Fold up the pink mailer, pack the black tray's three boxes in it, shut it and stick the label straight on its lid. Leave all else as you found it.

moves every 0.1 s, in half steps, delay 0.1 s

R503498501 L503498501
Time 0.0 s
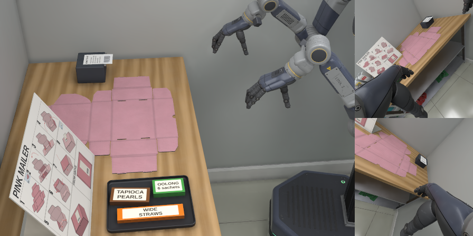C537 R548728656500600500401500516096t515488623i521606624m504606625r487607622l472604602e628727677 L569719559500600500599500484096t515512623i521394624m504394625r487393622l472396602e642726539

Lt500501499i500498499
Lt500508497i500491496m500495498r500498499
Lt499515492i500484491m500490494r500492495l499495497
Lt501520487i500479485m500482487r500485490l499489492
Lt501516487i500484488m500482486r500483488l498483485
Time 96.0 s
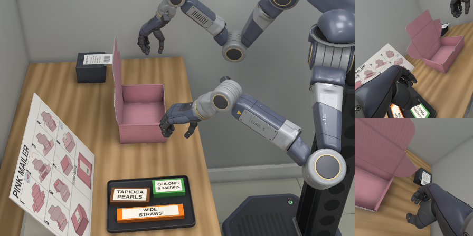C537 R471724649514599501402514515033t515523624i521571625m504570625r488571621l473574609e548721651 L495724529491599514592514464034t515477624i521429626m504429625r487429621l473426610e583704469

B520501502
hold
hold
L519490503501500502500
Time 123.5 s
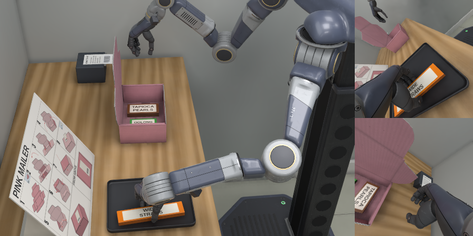C537 R467725648515599501402515514033t515523624i521571625m504570625r488571621l473574609e543721650 L480759488488599498514500401039t517480624i521425625m503427625r487429622l473410609e561697468

L502426505500484500500e518478477
L502438519500478500500
L498446540500472500500
L494452562500468500500
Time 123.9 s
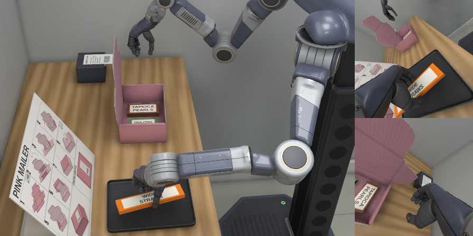C537 R467725648515599501402514514033t515523624i521571625m504570625r488571621l473574609e543721650 L480745494488599495533499405039t517481624i521425625m503427625r487429622l473410609e567694464

L493458582500468500500
L491462594500468500500t497481496r501505499e493494499
L491468598500468500500e481492502
L493476597502466499500e474498509
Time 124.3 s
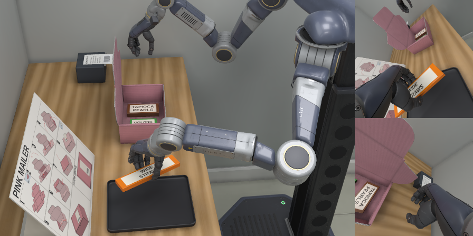C537 R467725648515599501402514514033t515523624i521571625m504570625r488571621l473574609e543721650 L477738514490599492555499416039t516481624i521426625m503428625r487429622l473410609e565694464

L493488593503466501500e467502515
L493496588501468502500
L492498586500468500500
L492498586502468499500
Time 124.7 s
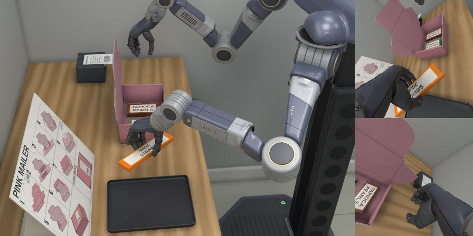C537 R467725648515599501402514514033t515523624i521571625m504570625r488571621l473574609e543721650 L475737534493599490574499433039t516481624i521426625m503428625r487429622l473410609e557695469

L492498586500468500500
L492498586501468502500
L492500586501468502500t496481496m501509498
L493500588500468500500e437504570
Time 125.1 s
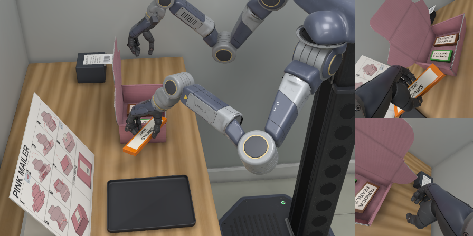C537 R467725648515599501402514514033t515523624i521571625m504570625r488571621l473574609e543721650 L473737551494599489587499450039t516481624i521426625m503427625r487429622l473410609e545698480

L492500591500466500500e435498577
L490500592501468502500e440498586
L490500592501468502500e443496593
L493500593500468500500e448490600
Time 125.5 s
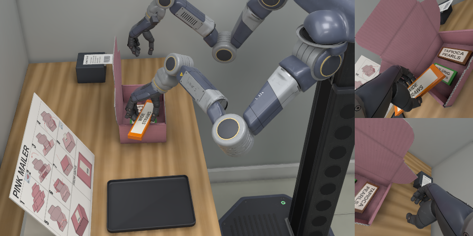C537 R467725648515599501402515514033t515523624i521571625m504570625r488571621l473574609e543721650 L471738574498599488597499476039t515481624i521426625m504427626r487429622l473410609e531698499

L492500595500468500500e456486607
L490500596501468502500e463480615
L493502597501468502500e474476619
L492502591501472502500
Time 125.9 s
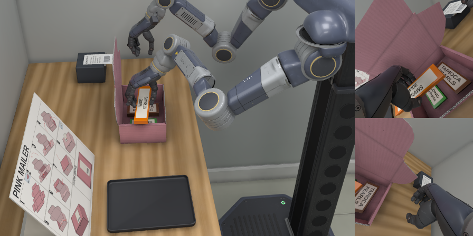C537 R467725648515599501402514514033t515523624i521571625m504570625r488571621l473574609e543721650 L468738593501599488600499498040t514481624i521426625m504427626r487429622l473410609e523693525

L496500556500484500500
hold
L503496497501500502500
Lt499481496m501510497
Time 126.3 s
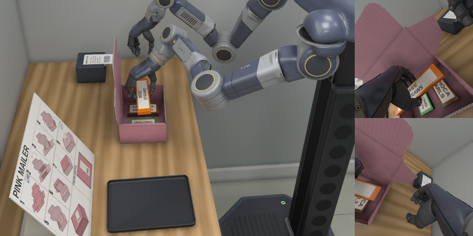C537 R467725648515599501402514514033t515523624i521571625m504570625r488571621l473574609e543721650 L468738601501599488600499506040t514481624i521426625m504427626r487429622l473410609e522691534

L503504497
L501534502500508500500
L501564502500514500500
L502574499500510500500
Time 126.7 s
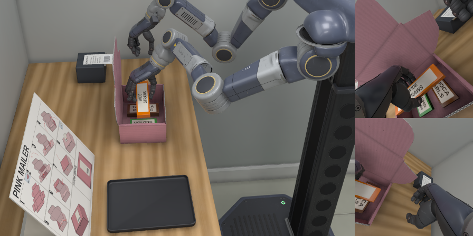C537 R467725648515599501402515514033t515523624i521571625m504570625r488571621l473574609e543721650 L468748601501599487600499499040t514481624i521426625m504427626r488429622l473410609e524694533

R501490497 L501568497
R499450494 L502550499e509512505
R498410490 L504532498t500486498i500504500m500508498r500504499e503504503
R495396485 L504512498t500495499i500501500m500503499r500501500
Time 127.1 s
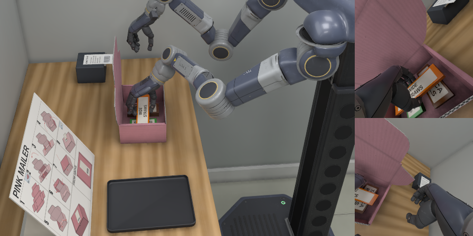C537 R466715647515599501402514515033t515523624i521571625m504570625r488571621l473574609e536716652 L467758601501599488600499499040t515481624i521426625m504427626r488429622l473410609e526698534

R492400482 L501496497t500501500i500499500m500499500r500499500l500499500
R491410480e447430543 L501462497t499502500i500498500m500498500r500497500l500498499
R490426478e466422572 L502430499t499502500i500497500m500497500r500496500l500496499
R492450482494500501500e479444546 L502416499t500503500i500496500m500496500r500496500l500495498
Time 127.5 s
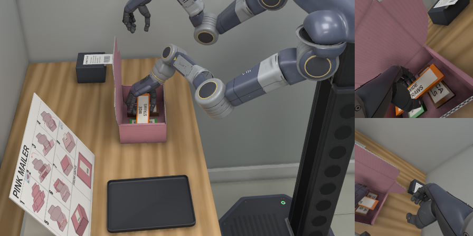C537 R463695643515599501402514514033t515523624i521571625m504570625r488571621l473574609e525700661 L467750601500599488600499499045t515484624i521424625m504425626r487426622l473409609e524696533

R493466479488498503500 L508420494t500506500i500494500m500492499r500491500l500494498
R489478474480496504500 L529432472t500504500l500498499
R487482471474496505500 L547446449503500501500t500494500i500505500m500506499r500505500l500509502
R486486469472494506500 L552472449511500506500i500509500m500511500r500505500l500512502
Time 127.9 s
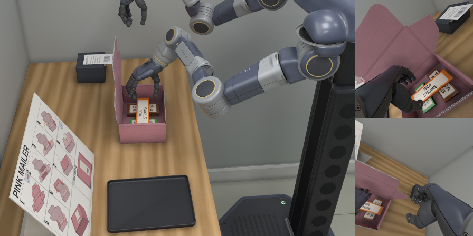C537 R461689638512598487401514510033t515523624i521571625m504570625r488571621l473574609e522697660 L473735595500599489600500499052t515487624i521420625m504419625r487420622l473409609e523694525

R485486467470494507500 L549492458520500511500t501497500i500501500m501500500r500505500l500513501e528536424
R482488464470496507500 L546502466527500512500t501491499i500504500m500499500r500504500l500512499
R479492461472496506500 L544502470530502513500t500497500i500504500m500504500l499500499
R479492457472494506500 L542504471530502513500t500497500m500505500r500503500l500503500
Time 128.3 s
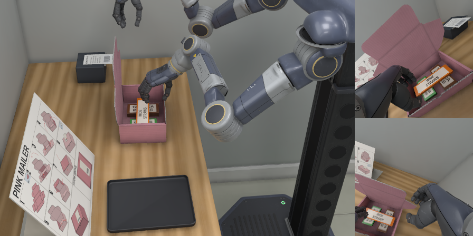C537 R455687628509593464401510502033t515523624i521571625m504570625r488571621l473574609e521699656 L483734587488599511599512499036t515478624i521428625m504427625r487428622l472422609e532704508

R479492452471494508500 L538506472528500514500t500502500i500499500m500501500l500503500
R476496450471496508500 L533508477528500514500t500492499i500503500m500501500e577544446
R475498448472496506500 L529508483531500515500t500499500i500501500m500502500e583540450
R474498446472496506500 L522512486531500515500t500495500i500503500
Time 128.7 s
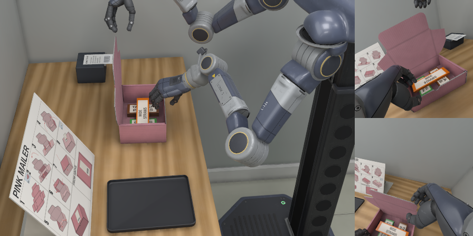C537 R450686617506584446400506497033t515523624i521571625m504570625r488571621l473574609e521702651 L489736584479593530598521503031t515475624i521430625m504428625r487428622l473426609e550714496

R475500448472496506500 L517514490528500514500t500503500i500499500
R484500468482498504500 L511508495517502508500t500502500
R496498491495500502500 Li500499500
L503500501500500500500
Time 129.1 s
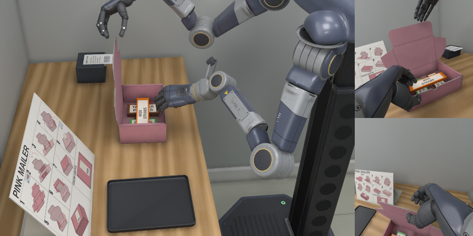C537 R446685610505576436400502495033t515523624i521571625m504570625r488571621l473574609e522704647 L491737583473586543596527505033t515477624i521429625m504429625r487428622l473426609e561719492

R503500501
L502500499
hold
hold
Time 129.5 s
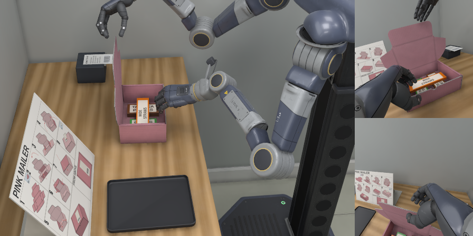C537 R446686610505577436400502495033t515523624i521571625m504570625r488571621l473574609e522704647 L491737583473586542596527505033t515477624i521429625m504429625r487428622l473426609e561719492

L503500497
hold
hold
hold
R506522478 L496522506t500499500r500502500l500502500
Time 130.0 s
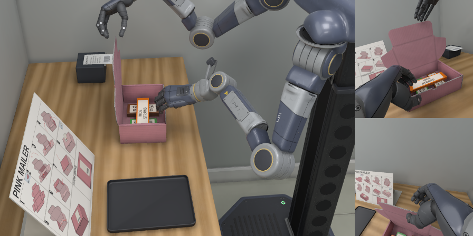C537 R446686610505577436400502495033t515523624i521571625m504570625r488571621l473574609e522704647 L491737583473587542596527505033t515477624i521429625m504429625r487428622l473426609e562719492

R506546458 L491546515t501493499i500503500m500502500
R506550454 L492550517t500498500i500501500m500501500
R505540463t500503500i500496500m500496500r500496500l500496500 L493544514t500492498i500504499m500503499e502508514
R506522478t500504500m500495500l500495500 L494538511t499500500i500501500m500501500e499504512
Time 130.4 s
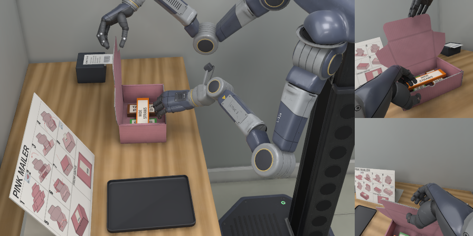C537 R447696601505577436400503495031t515524624i521570625m504569625r488570621l473572609e526710643 L489748586473587542596527505026t515472623i521431625m504431625r488430622l473428609e563721495

R506506493501500502500i500495500m500495500r500495500l500495500 L497532508t500500501i500503500m500504500r500505500l500504500e502506510
R514500502500500515500t500503500i500495500m500495500r500496500l500495500 L500518504t500500502i500502501m500504501r500506500l500505500
R525498502498500529500t500503500i500495500m500495500r500496500l500495500 L501506502t500498501i500503500m500505500r500506500l500505500
R529498502496500537500t500503500i500495500m500495500r500496500l500495500 L502504499t500496500i500504500m500505500r500506500l500505500
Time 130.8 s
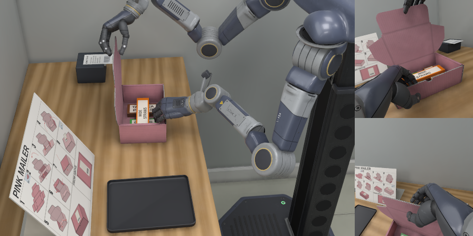C537 R449697600496576436401491495020t515528624i521563625m504563625r488565621l472566609e532715642 L488753588473587542596527505021t515471625i521434625m504436626r488436622l472433609e564722497

R529500500498500536500t500504500i500495500m500495500r500495500l500495500 L502506499t500495500i500505500m500505500r500506500l500506500
R529502500498500536500t500504500i500495500m500495500r500495500l500495500 Lt500495500i500504500m500505500r500506500l500506500
R527504501498500536500t500504500i500494500m500495500r500495500l500495500 Lt500495500i500505500m500505500r500506500l500506500
R527506501498500536500t500504500i501500500m500495500r500495500l500495500 Lt500495500i500505500m500505500r500506500l499506500
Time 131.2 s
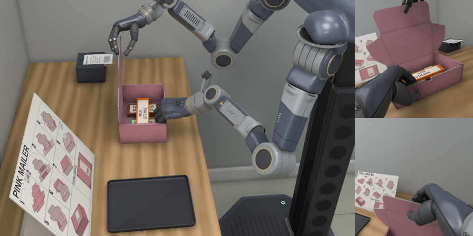C537 R454697601475572435407463495010t515532624i521558626m504556626r488558621l472559609e546725639 L488753588473587542596527505009t515465625i521440625m504442625r487444622l473439609e564722497

R526508499496498537500t500504501i500501500m500495500r500495500l500495500 Lt500495500i500505500m500505500r500506499l499506500
R526510499496498537500t500504500m500496499r500495500l500495500 Lt500500499i500505500m500505500l499506500
R526512499498500536500t500505500m500499500r500496500 Li500505500m500504500
R523516498498500536500t500506500 Lt500498500m500501500r500501500l499503500
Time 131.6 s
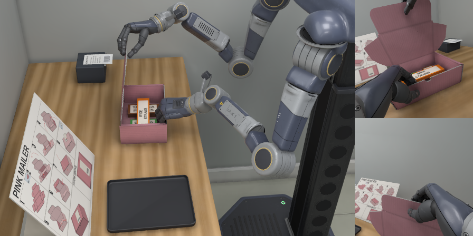C537 R458698601459562433419442495004t515537625i521559626m504553626r488553622l472554609e563731636 L488753588473587542596527505002t515464624i521445626m504448626r487449621l474445610e563722497

R522518499498498536500t500505500 Lt501489497i499503498m500501498r500502500l499503500
R522522499497498534500t500503499i500496499m500497499r500498500 Lt502480493i499506496m500503497
R520530500496500535500t500511495i500491497m500495497l500499500 Lt503475490i499510495m500505497
R517538499496500535500t501518491i500487495m500493496 Lt503478491r501504498
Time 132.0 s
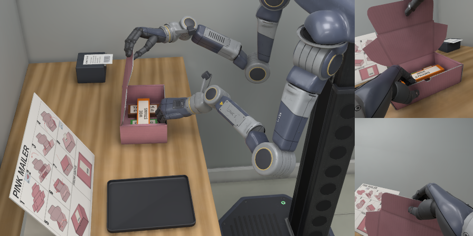C537 R463702601442546432441419496000t517541624i521558626m504552626r488550622l472553609e576733632 L488754588473587542596527504000t515461624i521447625m504448624r487449622l474448610e563722497

R513546499496500535500t500519491i499487495m500493496l501498499
R508550499496500535500t498517492l501497499 Lr501505498l498503499
R504554498495500533500t499516493r500496498l500499500 Lr501504498
R497558499495500533500r501495498 Ll498502499
